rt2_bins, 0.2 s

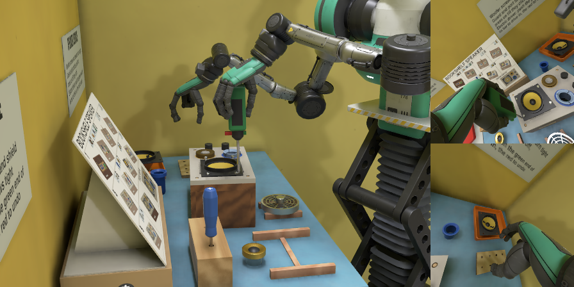R 366 -501 195, 1 0 -100, 56 -83 0, 60, tips 15 9 124, 24 84 125, 6 84 125, -10 40 66, -21 39 60. L 423 -154 294, -1 -3 -100, -91 42 0, 35, tips 7 -20 124, 22 -69 126, 5 -72 126, -13 -72 122, -28 -66 109. Base. Camera 1107 857 593, -50 -81 -30, -85 53 -2

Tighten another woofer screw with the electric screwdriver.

0 128 128 128 128 128 128 94 128 128 128 128 128 128 128 128 128 128 128 128 128 128 128 127 126 134 129 128 126 200 130 128 128 128 128 128 128 128 128 128 128 128 128 128 128 128 128 128
